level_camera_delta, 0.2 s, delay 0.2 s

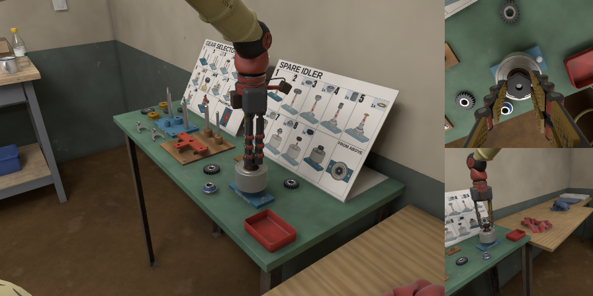R 57 422 768, 0 100 0, 19 0 -98, 36. Camera 548, -2 47 88, 100 3 0

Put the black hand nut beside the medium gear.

R500497500500459500491
